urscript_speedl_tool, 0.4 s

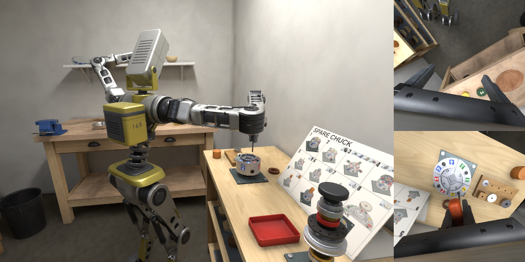R 269 332 951, 1 100 1, -64 0 77, 15. L -319 98 1386, 0 100 0, -78 0 62, 110. Base. Camera 509, -1 28 96, 100 3 0

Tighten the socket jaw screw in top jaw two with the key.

speedl(in_tool([0.001, 0.002, -0.011, -0.05, 0.01, -2.15]), a=5) # right
rq_move(255) # right
speedl(in_tool([0.000, 0.000, 0.000, 0.00, 0.00, 0.00]), a=5) # left
rq_move(0) # left
set_base([0.000, 0.000, 0.000])
